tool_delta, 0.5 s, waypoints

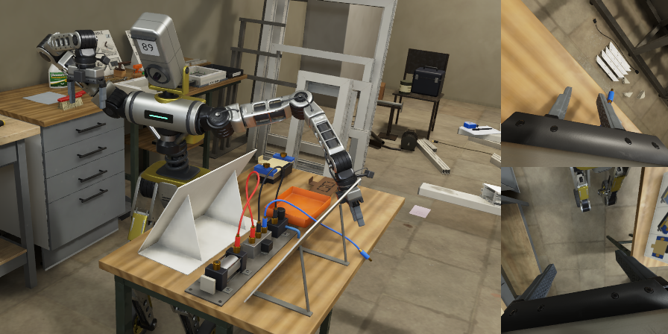R -516 495 1740, 0 100 0, 94 0 -35, 110. L 417 782 1566, 39 91 -12, 8 -16 -98, 47. Base. Camera 865, 3 37 93, 100 -7 0

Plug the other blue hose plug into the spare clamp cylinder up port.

R500500500 L510550518471465515490 B500500500
